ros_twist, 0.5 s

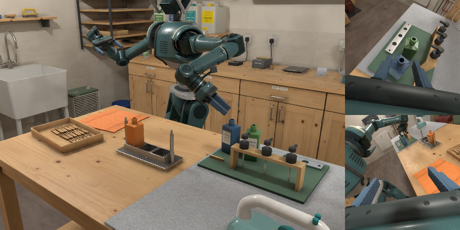R 393 -54 316, -36 88 -32, 93 31 -22, 110. L 122 738 181, -59 53 -61, 67 74 0, 46. Base. Camera 709 1738 565, -33 -88 -33, -94 35 -1

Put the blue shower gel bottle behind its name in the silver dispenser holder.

right_twist: {linear: {x: 0.000, y: 0.000, z: 0.000}, angular: {x: 0.00, y: 0.00, z: 0.00}}
right_gripper: {position: 0.110}
left_twist: {linear: {x: -0.013, y: 0.014, z: -0.030}, angular: {x: 0.00, y: 0.00, z: 0.00}}
left_gripper: {position: 0.046}
cmd_vel: {linear: {x: 0.000, y: 0.000}, angular: {z: 0.000}}
